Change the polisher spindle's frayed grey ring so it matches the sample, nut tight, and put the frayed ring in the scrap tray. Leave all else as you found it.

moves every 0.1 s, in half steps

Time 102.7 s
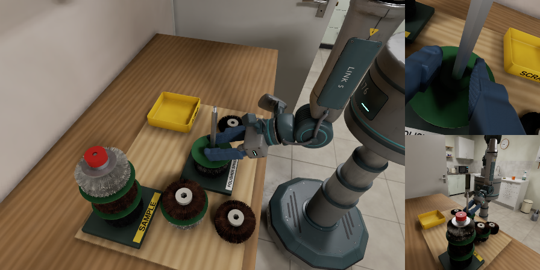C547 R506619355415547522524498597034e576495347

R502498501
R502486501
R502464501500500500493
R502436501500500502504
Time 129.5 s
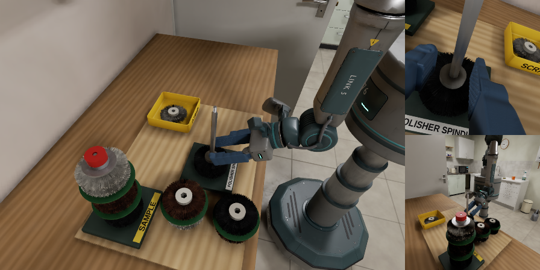C547 R510622355415547522524498597043e576498345

R550466467
R548474445
R541482424
R533488414
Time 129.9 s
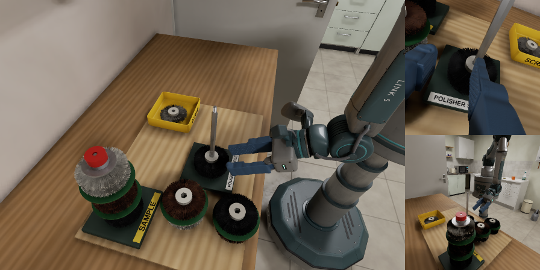C547 R521617341415547522524498597043e585492335

R523494408
R517500409
R511508411500500500500
R506514416
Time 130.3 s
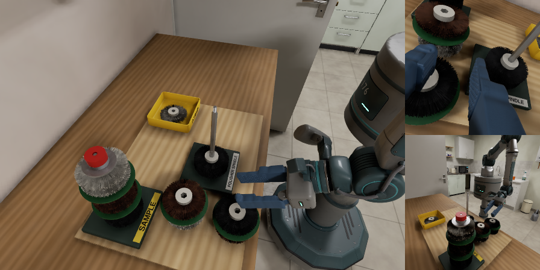C547 R523618321415547523525498597043e594495323

R501516438
R498516466
R497510488
R500502498
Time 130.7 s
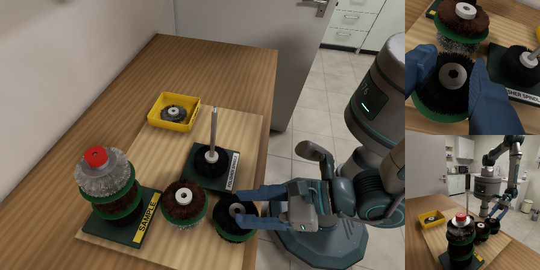C547 R523621314415547523525498597043e596500318

R502496501
hold
hold
hold
R497506503
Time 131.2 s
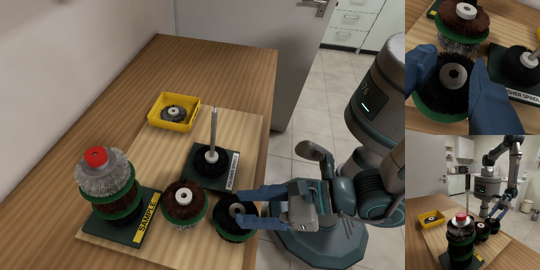C547 R523621314415547523525498597043e597499318

R490512502
R488514501
R492512500
R496508501
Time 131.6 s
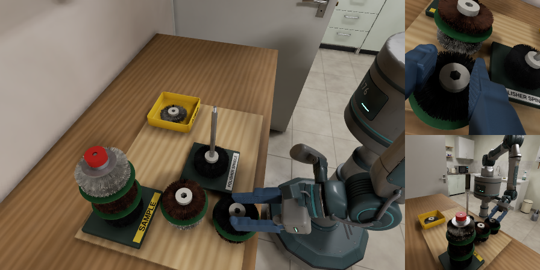C547 R520625314415547523525498597043e595503318

hold
hold
R502496501500500500485
hold
hold
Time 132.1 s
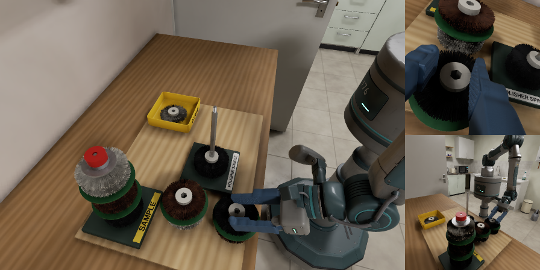C547 R520625313415547523525498597034e595503318

hold
R502494501
R501476504500500500493
R500452508
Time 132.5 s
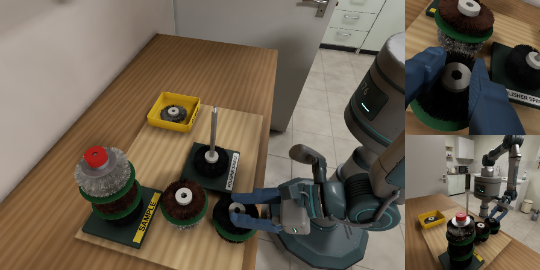C547 R520623314415547523525498597033e595502319

R497426515500500500504
R494410524
R491402531
R488402536
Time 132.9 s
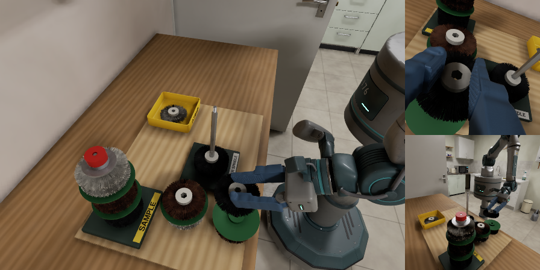C547 R518606318415547522524498597033e597486326

R487404540
R486406546
R484412553
R481416560
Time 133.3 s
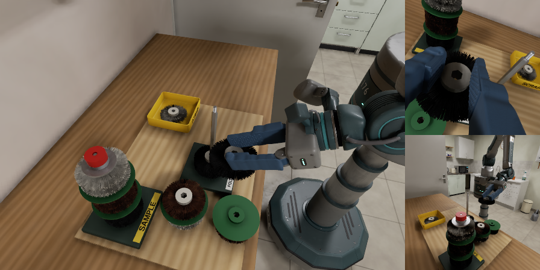C547 R515586327415547523524498597033e600469338

R479428569
R478440579
R476464588
R476486590
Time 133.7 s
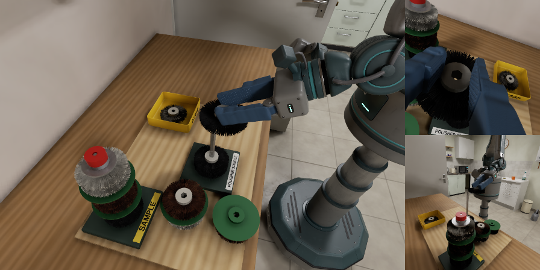C547 R510574344415547523524498597033e601458352

R482506570500500500500
R490516544
R497512521
hold
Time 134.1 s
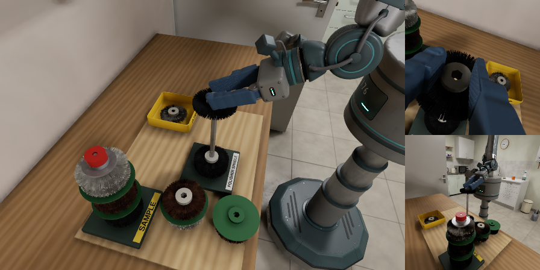C547 R506577354415547522524498597033e597459357

hold
hold
R505514503
R505534503
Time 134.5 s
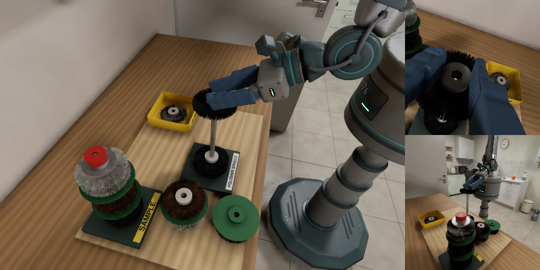C547 R507578355415547523524497597033e596460357

R502546501
R502550501
R502564501
R502580501
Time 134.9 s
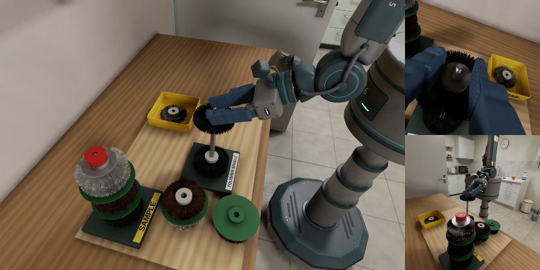C547 R506590355415547523525498597033e589469353

R502594501
R502600501
R502598501
R502590501
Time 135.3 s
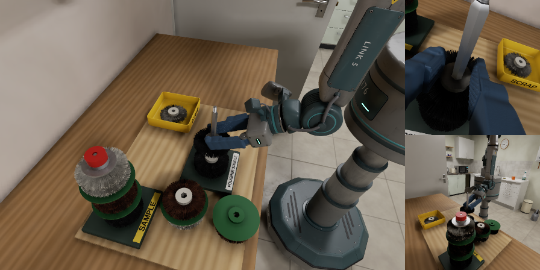C547 R506612355415547523524498597033e579488348

R502566501
R502542501
R502518501
hold
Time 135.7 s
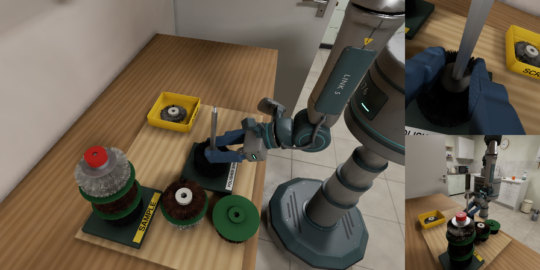C547 R506622354415547523524498597033e575498346

hold
R502500501500500500510
hold
hold
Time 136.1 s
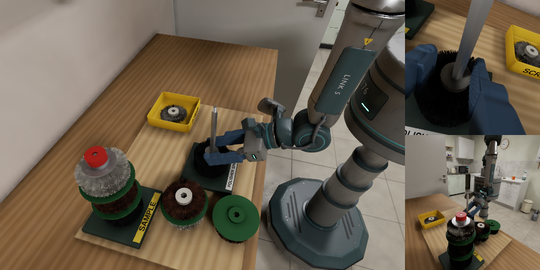C547 R506622354415547523524498597043e575498346

hold
R507492502
R513476503
R527466502
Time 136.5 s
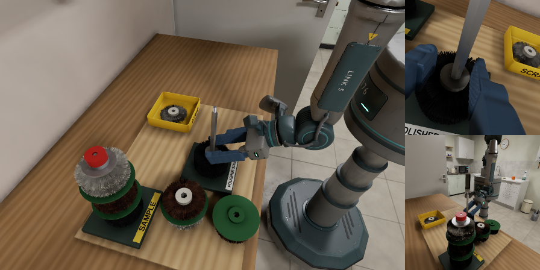C547 R508620355415547522524498597043e576496346

R541466499
R549474480
R551486455
R547498431
